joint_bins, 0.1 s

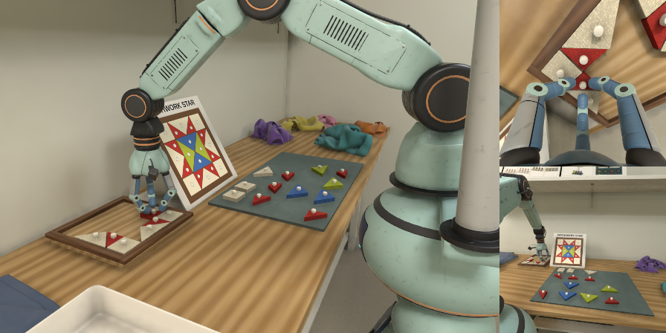R joints -14 51 79 -3 45 -1, 573 146 46, 0 -1 -100, 95 30 0, 23, tips 0 -21 147, 16 9 146, -17 10 146. Torso joints 308. Base. Camera 16 740 419, 42 -85 -33, -90 -44 1

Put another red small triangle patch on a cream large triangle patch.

127 123 132 128 129 130 42 128 128 128 128 128 128 128 128 129 128 128 128 128
